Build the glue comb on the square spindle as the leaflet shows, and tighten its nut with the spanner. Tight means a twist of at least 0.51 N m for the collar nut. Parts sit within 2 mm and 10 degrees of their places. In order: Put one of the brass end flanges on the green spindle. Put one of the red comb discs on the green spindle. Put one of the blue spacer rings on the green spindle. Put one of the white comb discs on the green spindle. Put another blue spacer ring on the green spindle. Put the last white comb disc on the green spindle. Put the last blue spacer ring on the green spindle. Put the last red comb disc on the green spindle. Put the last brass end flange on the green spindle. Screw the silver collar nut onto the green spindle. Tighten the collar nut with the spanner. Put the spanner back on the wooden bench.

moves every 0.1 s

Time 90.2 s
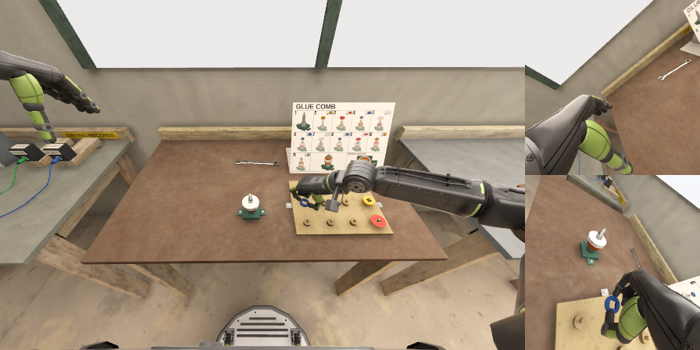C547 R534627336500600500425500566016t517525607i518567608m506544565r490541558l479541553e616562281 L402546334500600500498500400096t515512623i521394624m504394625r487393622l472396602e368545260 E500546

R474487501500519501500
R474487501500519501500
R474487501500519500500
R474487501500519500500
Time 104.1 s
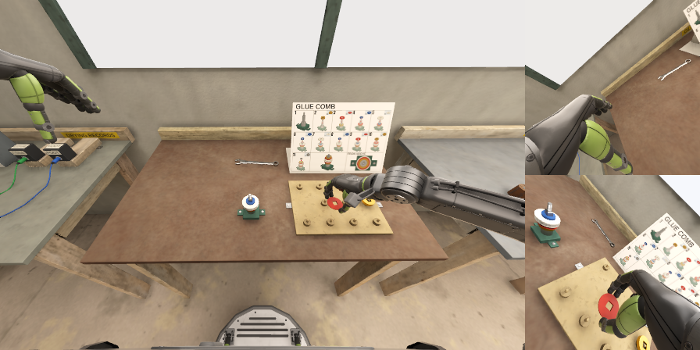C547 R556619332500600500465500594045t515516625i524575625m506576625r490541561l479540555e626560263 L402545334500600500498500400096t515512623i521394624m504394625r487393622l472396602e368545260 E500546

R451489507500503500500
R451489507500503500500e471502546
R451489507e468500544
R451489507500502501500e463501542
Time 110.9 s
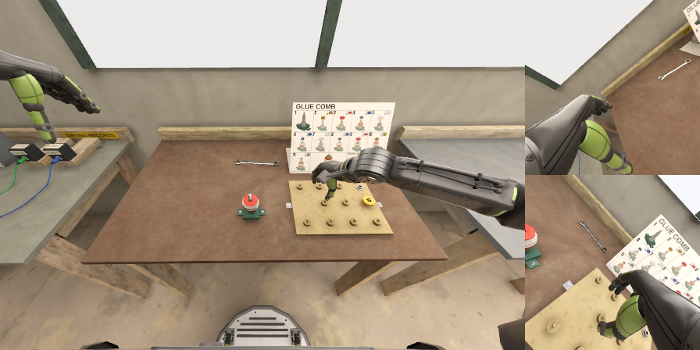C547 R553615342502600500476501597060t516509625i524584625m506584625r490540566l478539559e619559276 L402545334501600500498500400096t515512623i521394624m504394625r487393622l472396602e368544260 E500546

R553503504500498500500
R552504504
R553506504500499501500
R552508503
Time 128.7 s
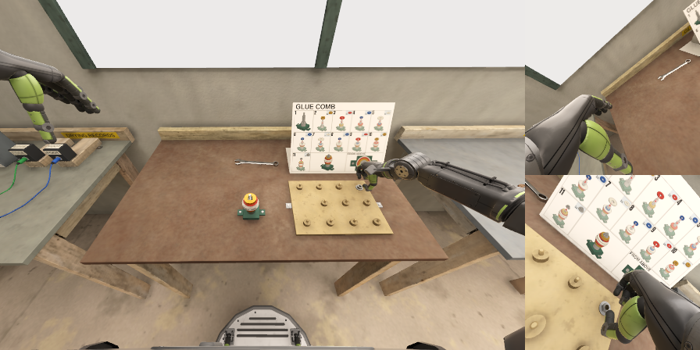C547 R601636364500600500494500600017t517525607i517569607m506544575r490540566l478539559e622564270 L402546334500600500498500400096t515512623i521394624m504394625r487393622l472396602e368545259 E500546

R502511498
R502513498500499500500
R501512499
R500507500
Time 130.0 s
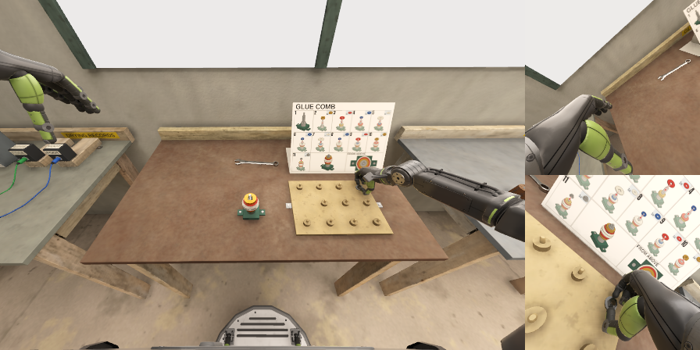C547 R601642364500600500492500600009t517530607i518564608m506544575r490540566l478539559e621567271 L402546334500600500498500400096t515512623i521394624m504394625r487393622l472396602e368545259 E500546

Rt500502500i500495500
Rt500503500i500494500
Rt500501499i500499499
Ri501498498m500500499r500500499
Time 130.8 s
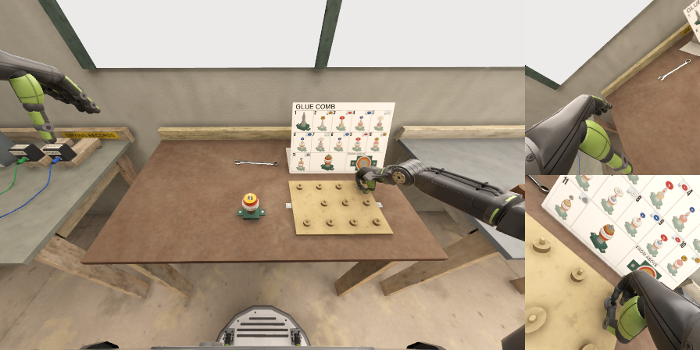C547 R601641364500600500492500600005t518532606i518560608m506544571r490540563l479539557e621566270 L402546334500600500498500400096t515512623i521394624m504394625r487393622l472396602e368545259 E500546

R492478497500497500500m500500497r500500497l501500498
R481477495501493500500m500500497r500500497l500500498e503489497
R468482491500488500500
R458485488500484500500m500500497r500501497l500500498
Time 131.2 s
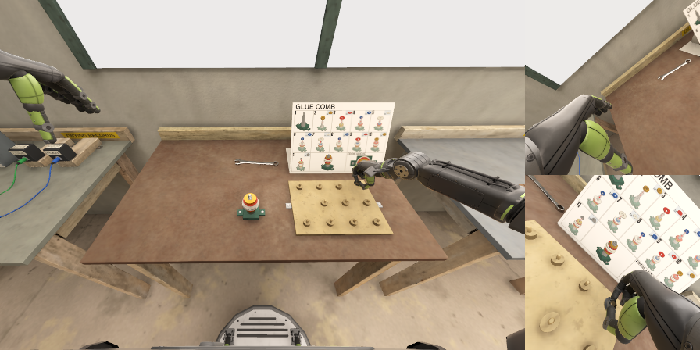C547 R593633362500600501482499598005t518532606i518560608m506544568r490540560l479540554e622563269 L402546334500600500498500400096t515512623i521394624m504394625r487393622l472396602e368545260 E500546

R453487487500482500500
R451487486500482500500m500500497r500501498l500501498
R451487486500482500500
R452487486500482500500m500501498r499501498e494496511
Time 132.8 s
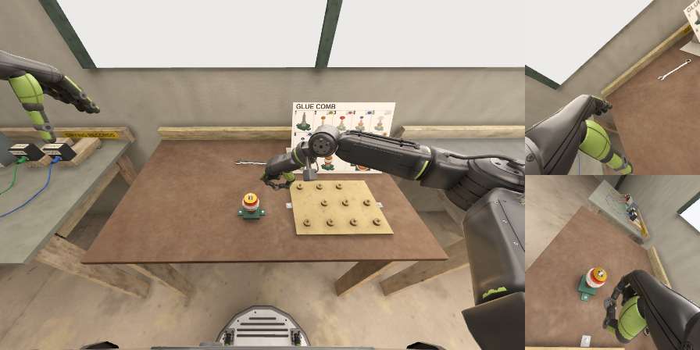C547 R509612341500600500404500527005t518532607i518560608m506545563r490542556l478542551e597559299 L402546334500600500498500400096t515512623i521394624m504394625r487393622l472396602e368545259 E500546

R454488486500483501500
R458491487500484500500e463499518
R465494489500487500500e468497514
R476499493501491501500
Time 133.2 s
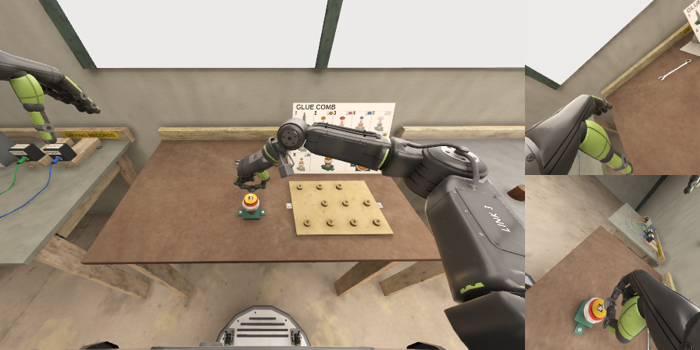C547 R490608337500600499400500504005t518532607i518560608m506545563r490542556l478542551e582559306 L402546334500600500498501400096t515512623i521394624m504394625r487393622l472396602e369545259 E500546

R489506496501495501500
R498506498500489501500
R501504499500475500500
R501501499500464499500
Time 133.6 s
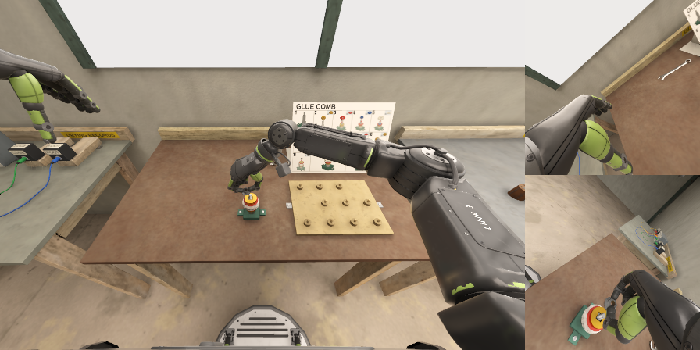C547 R487610336500600500402499482005t518532607i518560608m506545563r490542556l478542551e576562308 L402545334500600501498501400096t515512623i521394624m504394625r487393622l472396602e368544260 E500546

R500499499501460500500
R500499499501460500500
R501500498501460500500e458497506
R501500498501460500500
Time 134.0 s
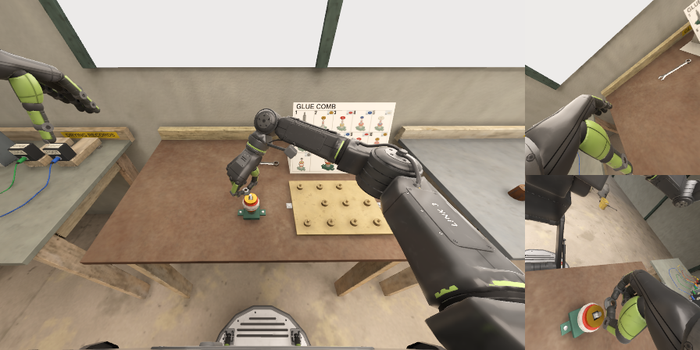C547 R487611336499600499429499429005t518532607i518560608m506545563r490542556l478542551e561564311 L402546334501600500498500400096t515512623i521394624m504394625r487393622l472396602e369545259 E500546

R501499498501460499500
R501499498500469499500e460487500
R501499499500485500500
hold
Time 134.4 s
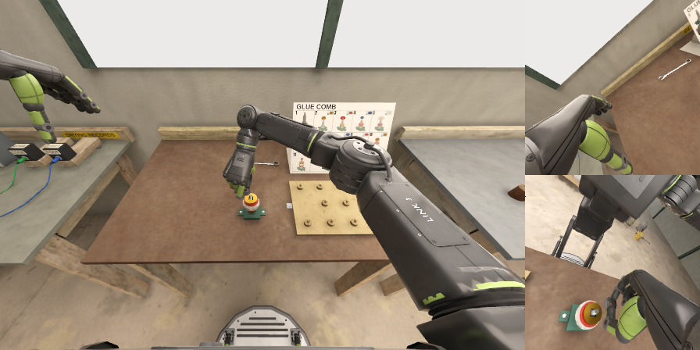C547 R487610336500600499465499406005t518532607i518560608m506545563r490542556l478542551e547560312 L402546334501600500498500400096t515512623i521394624m504394625r487393622l472396602e369544259 E500546

hold
R502499498501500499500
hold
R502500500
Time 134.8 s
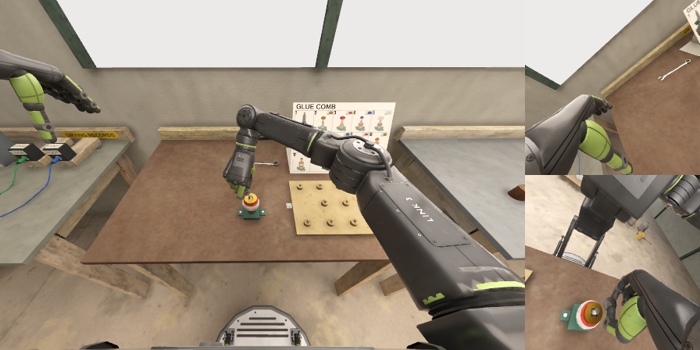C547 R487611336500600500465500406005t518532607i518560608m506545563r490542556l478542551e547560312 L402546334500600500498501400096t515512623i521394624m504394625r487393622l472396602e369544259 E500546

R505503502
R508507503
R510510504
R508510503
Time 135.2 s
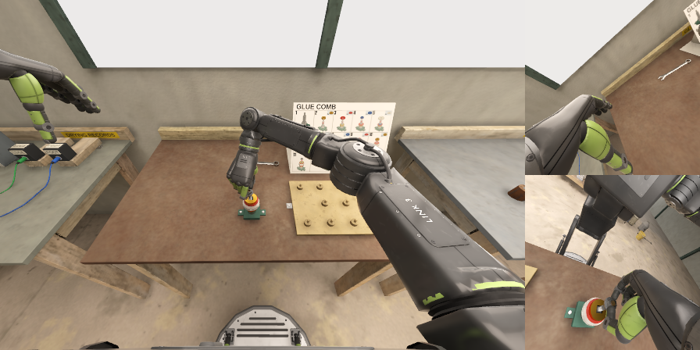C547 R489614337500600500465500406005t518532607i518560608m506545563r490542556l478542551e548562311 L402546334501600500498500400096t515512623i521394624m504394625r487393622l472396602e369544259 E500546

R505509501
R502506499
hold
hold
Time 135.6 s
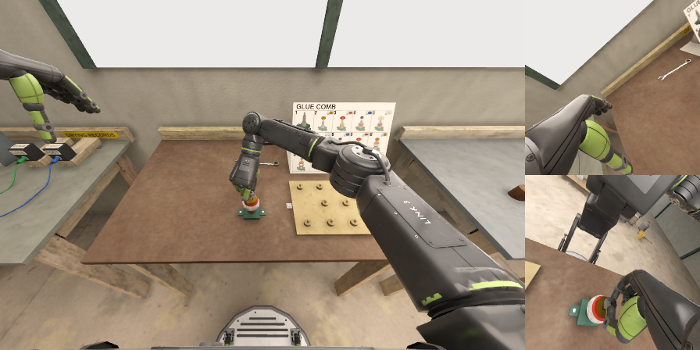C547 R490617338500600500465500406005t518532607i518560608m506545563r490542556l478542551e548563311 L402546334501600500498500400096t515512623i521394624m504394625r487393622l472396602e369544259 E500546

hold
hold
Rt500503499i501493496r499501500
R502499499
R502499498
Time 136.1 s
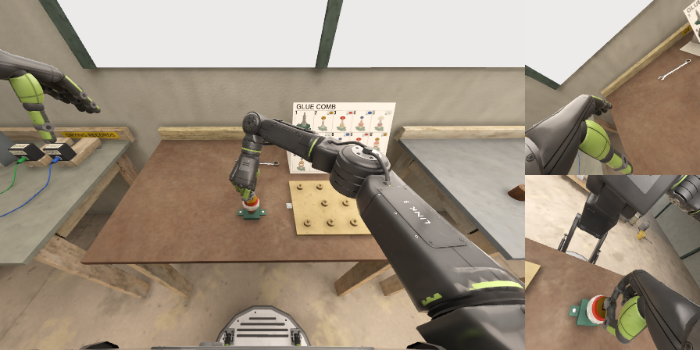C547 R490617338500600500465500406006t518532607i518559608m506545563r490543556l478542551e548563311 L402546334501600500498500400096t515512623i521394624m504394625r487393622l472396602e369544259 E500546

R502499498
hold
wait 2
R501500499
R501501499
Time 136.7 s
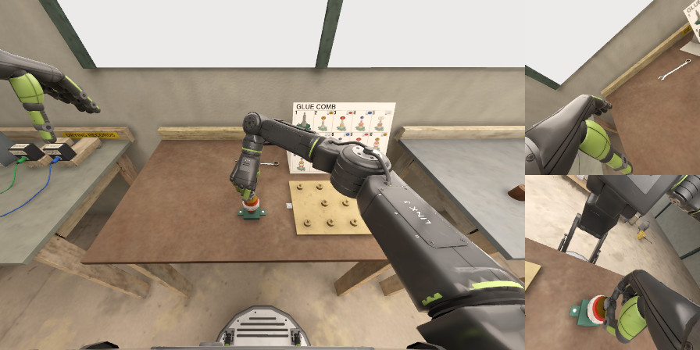C547 R491617338500600500465500406006t518532607i518559608m506545563r489543556l478542551e548563311 L402546334500600500498500400096t515512623i521394624m504394625r487393622l472396602e369544259 E500546

R501502498
hold
hold
R501501499
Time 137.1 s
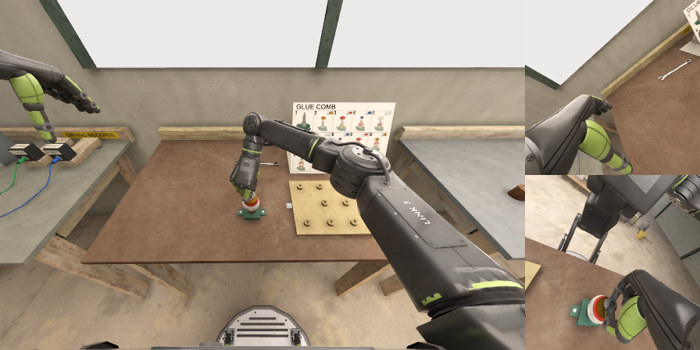C547 R490617338500600500465500406006t518531607i518559608m506545563r489543556l478542551e548564311 L402546334500600501498501400096t515512623i521394624m504394625r487393622l472396602e369545259 E500546

hold
hold
hold
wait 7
R501500500
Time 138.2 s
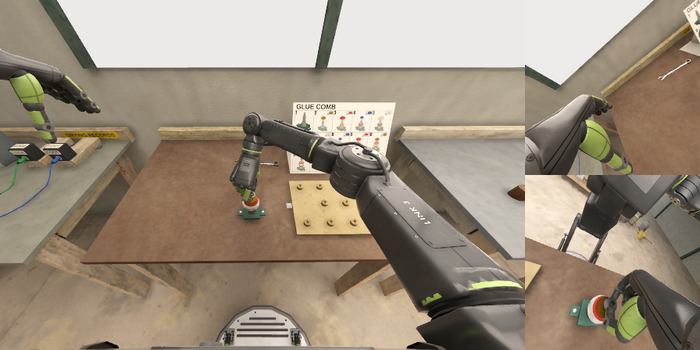C547 R490617338500600500465500406006t518531607i518559608m506545563r489543556l478542551e548564311 L402546334500600500498500400096t515512623i521394624m504394625r487393622l472396602e369545260 E500546

hold
R501500499
R500500498t499504498i501495498
R501499498
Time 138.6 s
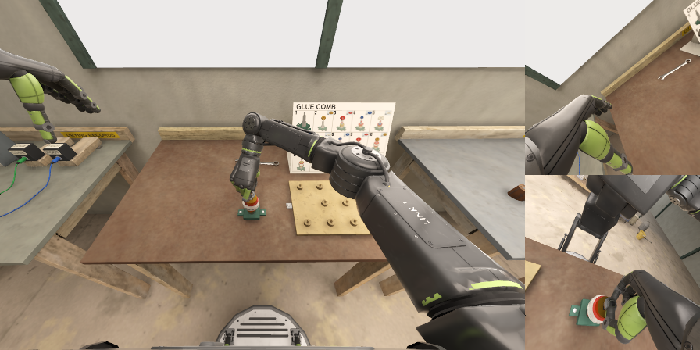C547 R490617338500600500465500406006t518532607i518559608m506545563r489543556l478542551e548564311 L402546334500600500498500400096t515512623i521394624m504394625r487393622l472396602e369545260 E500546

R501499497
R502500497
hold
R503499499
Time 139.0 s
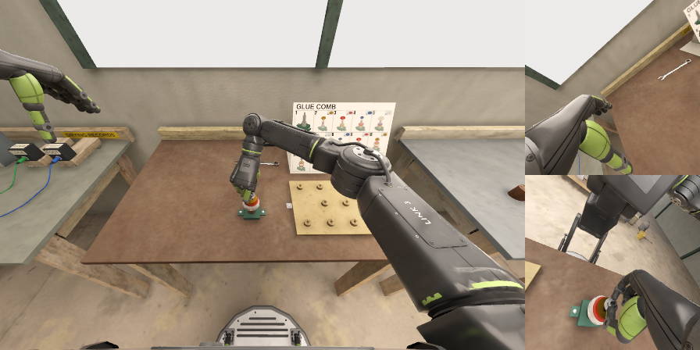C547 R491617337500600500465500406006t517532607i518559608m506545563r489543556l478542551e549564311 L402546334501600500498500400096t515512623i521394624m504394625r487393622l472396602e369544259 E500546

hold
R501499500
hold
hold
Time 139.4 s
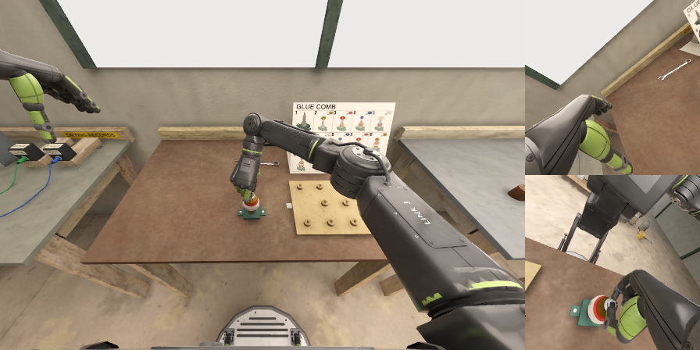C547 R491617338500600500465500406006t517532607i518559608m506545563r489543556l478542551e548564311 L402546334500600501498501400096t515512623i521394624m504394625r487393622l472396602e369545259 E500546

R501500499
hold
R501500499
hold
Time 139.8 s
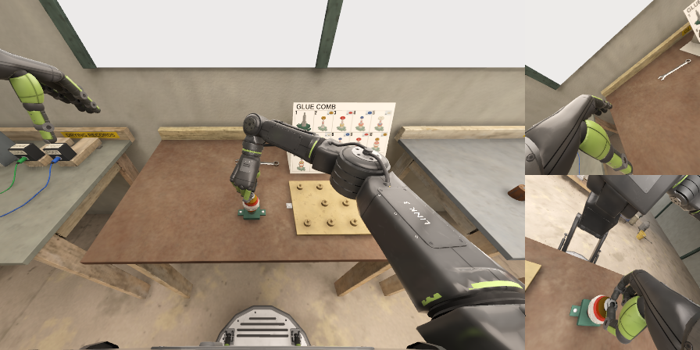C547 R491618338500600500465500406006t517532607i518559608m506545563r489543556l478542551e548564311 L402546334501600500498500400096t515512623i521394624m504394625r487393622l472396602e369544259 E500546

hold
hold
R501500499
hold
hold
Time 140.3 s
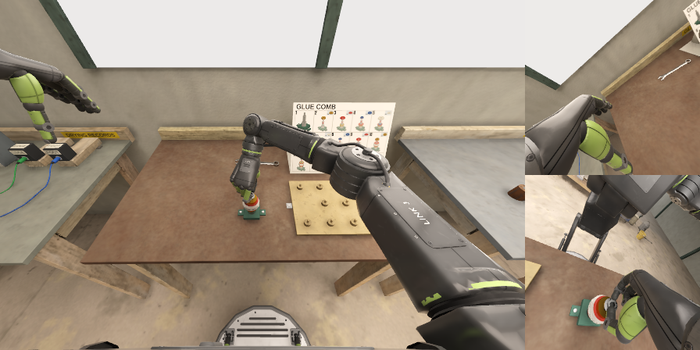C547 R491618338500600500465500406006t517532607i518559608m506545563r489543556l478542551e548564311 L402546334500600500498500400096t515512623i521394624m504394625r487393622l472396602e369544260 E500546

R500500498
hold
R501499498
hold
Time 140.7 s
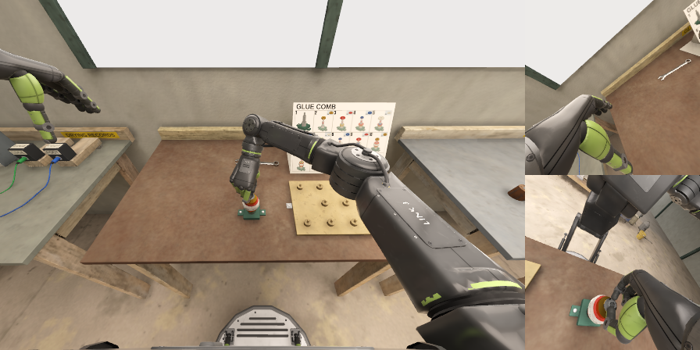C547 R490618338500600500465500406006t517532607i518559608m506545563r489543556l478542551e548564311 L402546334500600500498500400096t515512623i521394624m504394625r487393622l472396602e369544259 E500546

R502499498
hold
R502500499
hold
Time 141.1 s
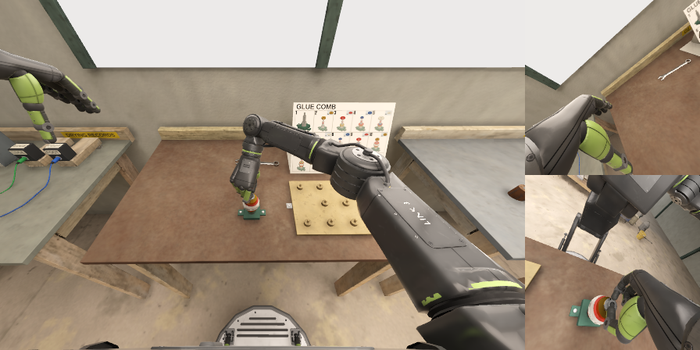C547 R491618338500600500465500406006t517532607i518559608m506545563r489543556l478542551e548564311 L402546334501600500498500400096t515512623i521394624m504394625r487393622l472396602e369545259 E500546

hold
R501500499t501504497
hold
hold
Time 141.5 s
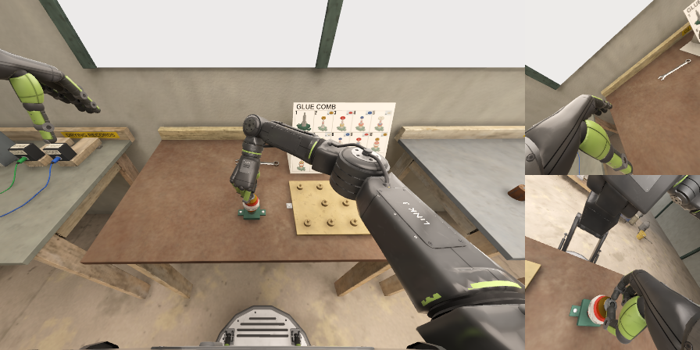C547 R491618338500600500465500406005t517532607i518559608m506545563r489543556l478542551e548564311 L402546334500600500498501400096t515512623i521394624m504394625r487393622l472396602e369544259 E500546

hold
hold
hold
R501500500
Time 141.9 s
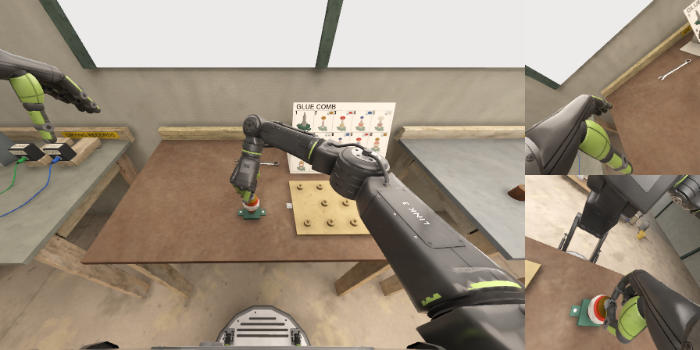C547 R490618338500600500465500406005t517532607i518560608m506545563r489543556l478542551e548564311 L402546334501600500498500400096t515512623i521394624m504394625r487393622l472396602e369544259 E500546

hold
R500500499
R500499498
R500499497
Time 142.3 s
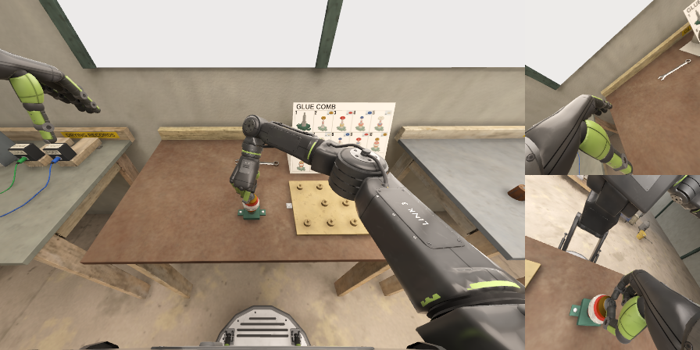C547 R490619338500600500465500406005t518532607i518560609m506545563r489543556l478542551e548565311 L402546334500600500498500400096t515512623i521394624m504394625r487393622l472396602e369544259 E500546

R501500496
R502500496
R503500496
R504500497
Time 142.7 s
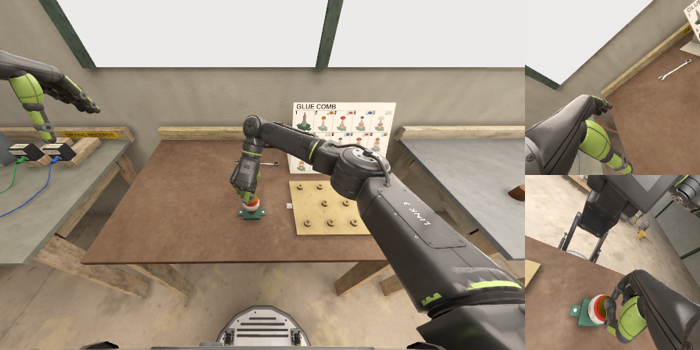C547 R491619337500600500465500406005t517532607i518560608m506545563r489543556l478542551e549565311 L402546333501600500498500400096t515512623i521394624m504394625r487393622l472396602e369544259 E500546

R504500498
R503500500
hold
R501500499
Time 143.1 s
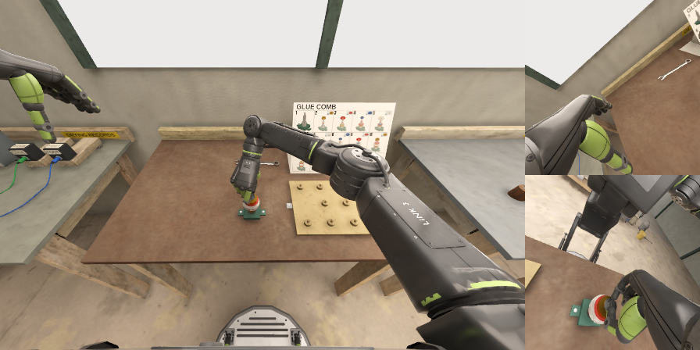C547 R491619338500600500465500406005t517532607i518560608m506545563r489543556l478542551e548565311 L402546333501600501498501400096t515512623i521394624m504394625r487393622l472396602e369544260 E500546

hold
hold
hold
hold
Rt502505497i501492496
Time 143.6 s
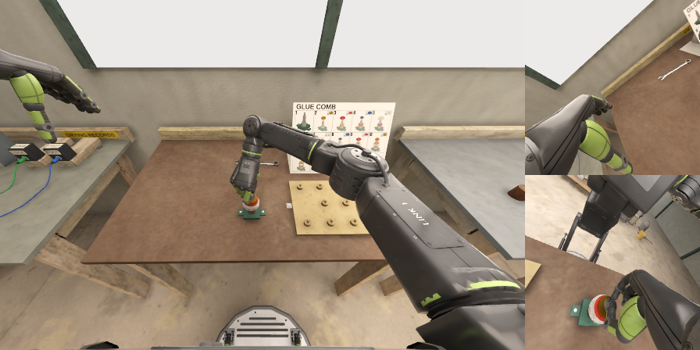C547 R491619338500600500465500406005t517532607i518560608m506545563r489543556l478542551e548565311 L402546334501600500498500400096t515512623i521394624m504394625r487393622l472396602e369544260 E500546

R501500499
hold
Rt501506497
hold
hold
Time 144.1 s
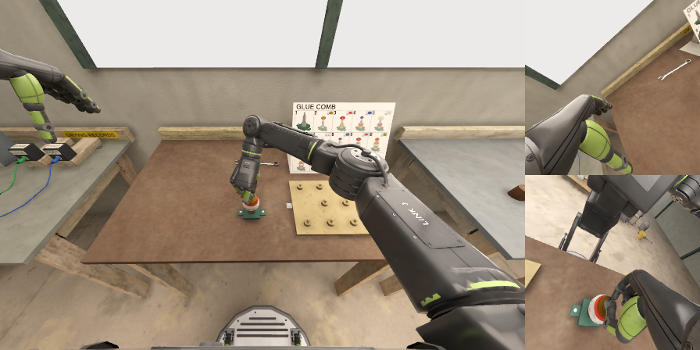C547 R490619338500600500465500406005t518532607i518560608m506545563r489543556l478542551e548565311 L402546334500600500498500400096t515512623i521394624m504394625r487393622l472396602e369544260 E500546

R501501499500504500500
R501502500500512500500
R501502500500523501500
R501500500500536501500
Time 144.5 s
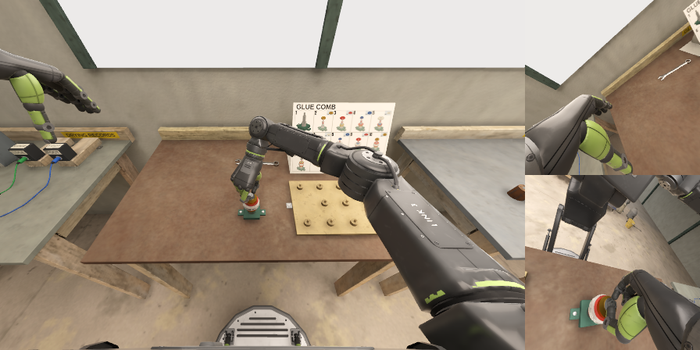C547 R490619338500600500443500418005t518532606i518560608m506545563r489543556l478542551e554566311 L402546334501600501498501400096t515512623i521394624m504394625r487393622l472396602e369545260 E500546

R501499501500544500500
R502499501500547501500
R502499501500548501500
R502499501500548501500
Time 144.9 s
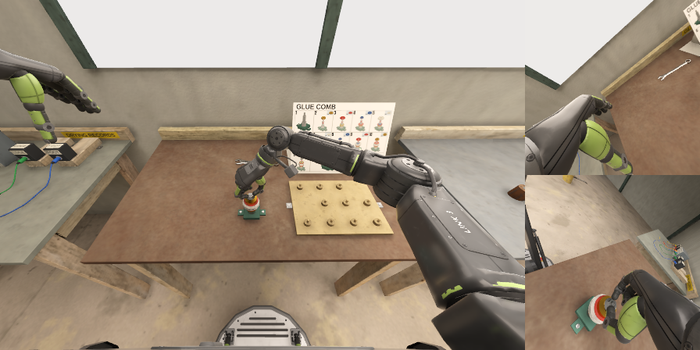C547 R490619338501600500404501473005t518532606i518560608m506545563r489543556l478542551e573569308 L402546334501600500498500400096t515512623i521394624m504394625r487393622l472396602e369545260 E500546

R502499501500547501500
R502499500500547501500
R502499499499548501500
R502499499499548502500
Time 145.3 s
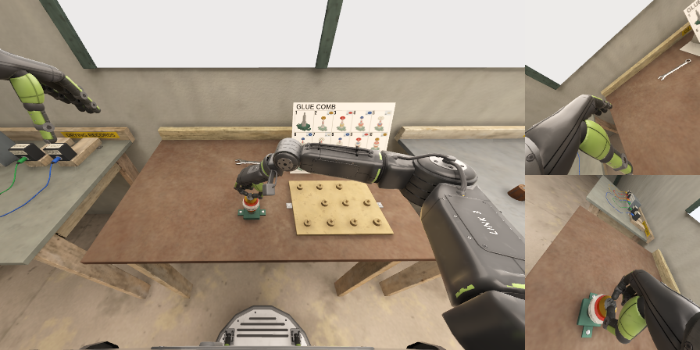C547 R490620338501600499409501542005t518532607i518560608m506545563r489543556l478542551e584565305 L402546334501600500498500400096t515512623i521394624m504394625r487393622l472396602e369545260 E500546

R502499498500547501500
R502499498500547501500
R502500498500548501500
R501500498500548501500
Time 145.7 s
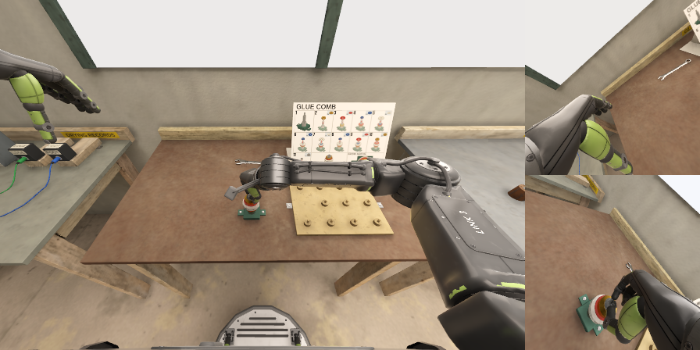C547 R490620338500600500458500591005t518532606i518560608m506545563r489543556l478542551e580567306 L402546334501600500498500400096t515512623i521394624m504394625r487393622l472396602e369545259 E500546

R501500498499547500500
R501501498499547500500
R501501498499547500500
R501500498499548500500
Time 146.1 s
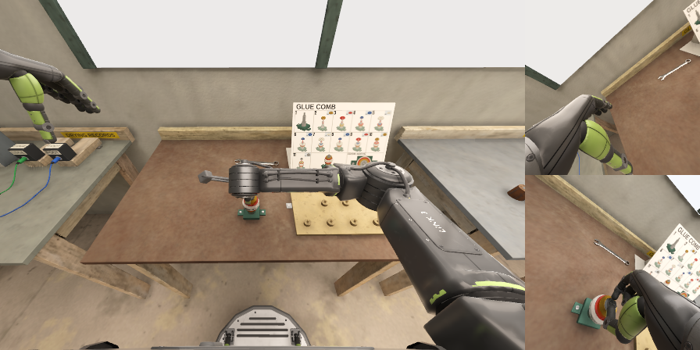C547 R490619338499600500527500596005t518532607i518560608m506545563r489543556l478542551e563573309 L402546334500600501498501400096t515512623i521394624m504394625r487393622l472396602e369545260 E500546

R501500498499548500500
R501501497499546500500
R500501497499546500500
R500501497499548499500
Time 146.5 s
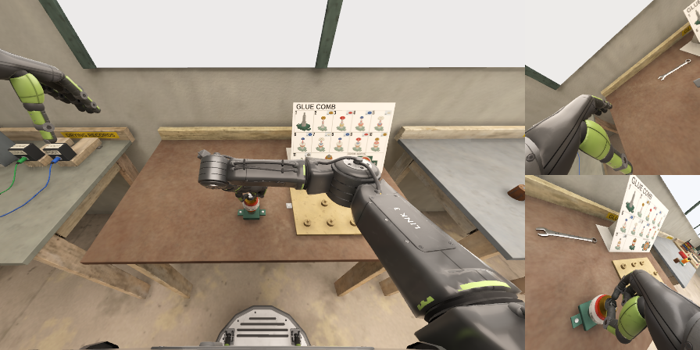C547 R490619338500600501583500556005t517532606i518560608m506545563r489543556l478542551e546569310 L402546334500600500498500400096t515512623i521394624m504394625r487393622l472396602e369545260 E500546

R500500497499547500500
R500500497499545500500
R500499497499531500500
R500499497499513501500
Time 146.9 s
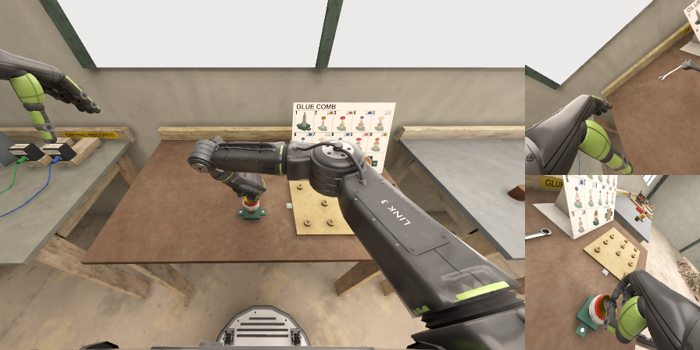C547 R491619338501600501600499505005t518532606i518560608m506545563r489543556l478542551e534559310 L402546334500600500498500400096t515512623i521394624m504394625r487393622l472396602e369544259 E500546

hold
hold
R500501499t500504498e497496499
R500503499500496500500t500502499i501497499e498495499
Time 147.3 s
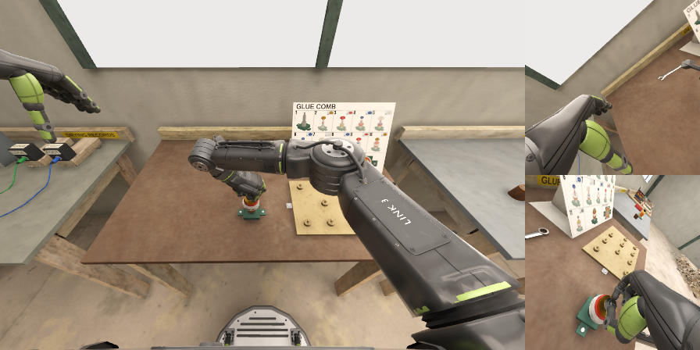C547 R491619338500600501600500505005t518532606i518560608m506545563r489543556l478542551e534558310 L402546334500600501498501400096t515512623i521394624m504394625r487393622l472396602e369545260 E500546

R500503499500484500500t500499500i500501500e504496501 Le500500500
R500503500499470500500t500497501i500503500e515501503
R500502499500458500500t500494501i499505500e523505505
R500498498500450500500t499491501i499509499m500499504r500498503l500499503e532506505
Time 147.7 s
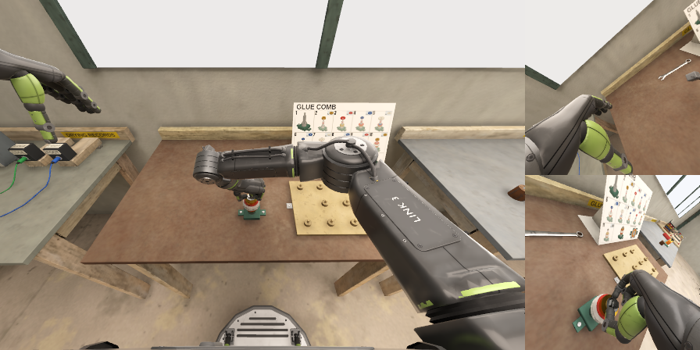C547 R491621338500600500585500552012t518528607i518564608m506545563r489543556l478542551e541558311 L402546334501600500498500400096t515512623i521394624m504394625r487393622l472396602e369544259 E500546

R501498498501448500500t499495500i499507499m500499506r501497504
R501498498501448500500t499499499i499503500m500500506r500498507l501498506
R501499498501447500500m500500506l501499503
R501498499501448500500i500499500m500499505r500500504l500500503
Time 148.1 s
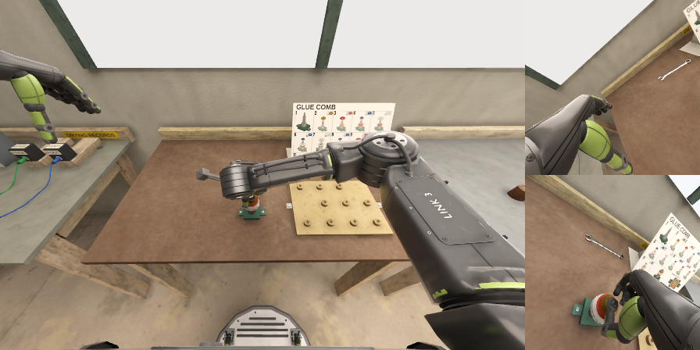C547 R490621338500600500523500597017t517525606i517569608m506544571r490540563l478540556e558556312 L402546334501600501498501400096t515512623i521394624m504394625r487393622l472396602e369545260 E500546

R501498499501448500500l500500502
R501498499500448500500m500500502r500500502
R502499498500448500500e539492491 Le500501500
R502499499501449500500l501500501
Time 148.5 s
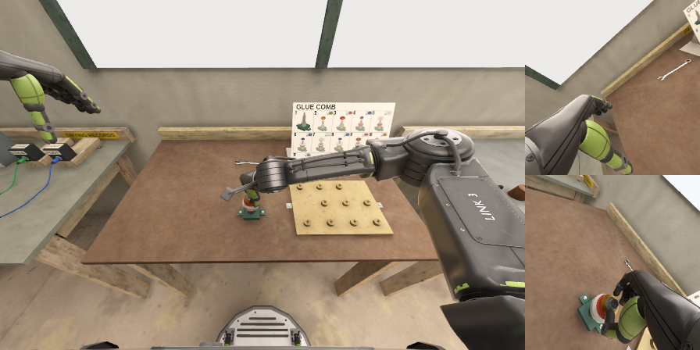C547 R490621338501600500447501585016t517525606i517569608m506544574r490540566l478540558e576552309 L402546334501600500498500400096t515512623i521394624m504394625r487393622l472396602e369544259 E500546

R501498499501456500500
R500498500500465501500
R501499501500468501500l500499501
R501499501500469500500
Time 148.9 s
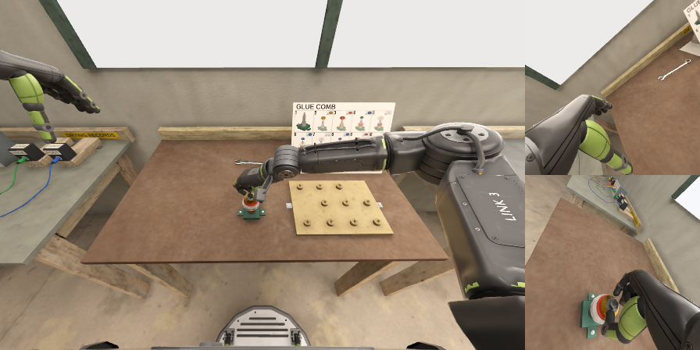C547 R490621338500600500411500545016t517525606i517569608m506544574r490540566l479539559e582549307 L402546334501600500498501400096t515512623i521394624m504394625r487393622l472396602e369545259 E500546

R501498501501470500500
R501498500501470500500e499525501
R502499499500469500500e495542501
R502500499500463500500e485546502
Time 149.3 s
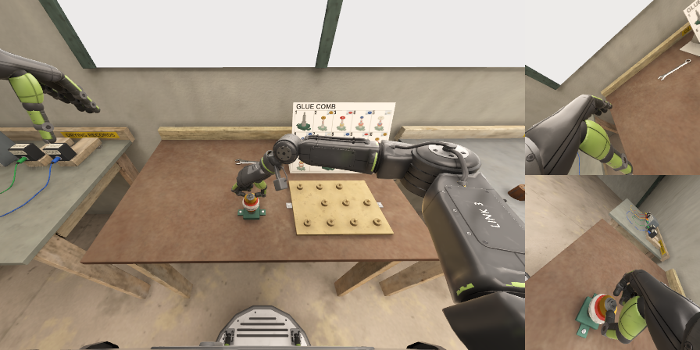C547 R490620338500600500400500500016t517525606i517569608m506544574r490540566l479539560e581559307 L402546334500600501498501400096t515512623i521394624m504394625r487393622l472396602e369545260 E500546

R502500499501458500500
R501501499501454500500
R500499499501449499500
R500500498501447499500
